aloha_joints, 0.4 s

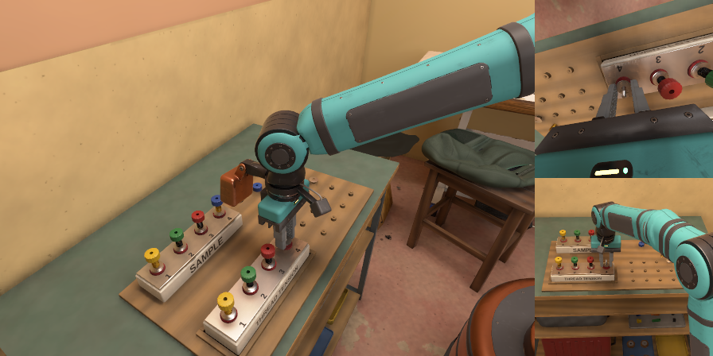R joints -7 14 100 0 65 24, 767 92 793, 0 0 -100, 28 96 0, 25. Camera 646 530 1279, 27 -76 -59, -95 -30 -4
[-0.128, 0.249, 1.746, 0.001, 1.141, 0.413, 0.22]

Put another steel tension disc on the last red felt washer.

[-0.128, 0.252, 1.751, 0.002, 1.133, 0.412, 0.00]
